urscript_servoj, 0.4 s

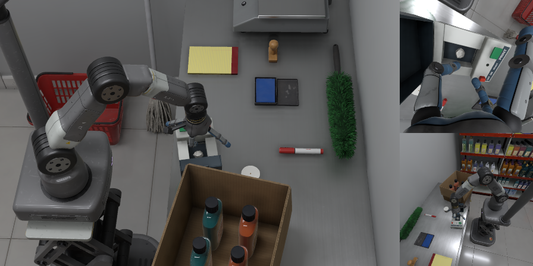R joints -22 34 102 11 42 -56, 386 180 109, 0 14 -99, 34 93 13, 34, tips 0 -24 123, 96 0 108, 0 24 123, -96 0 109. Torso joints 328. Camera 517 -938 1757, -6 56 -82, 100 5 -4
servoj([-0.3831, 0.5934, 1.7773, 0.1925, 0.7314, -0.9834])
rq_move(186)
set_thumb([0.000, -0.024, 0.123])
set_index([0.096, 0.000, 0.108])
set_middle([0.000, 0.024, 0.123])
set_ring([-0.096, 0.000, 0.109])
set_torso([0.328])

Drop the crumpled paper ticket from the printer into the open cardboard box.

servoj([-0.3749, 0.6415, 1.7693, 0.1939, 0.7197, -0.9944])
rq_move(185)
set_index([0.097, 0.000, 0.108])
set_middle([0.000, 0.024, 0.124])
set_ring([-0.097, 0.000, 0.108])
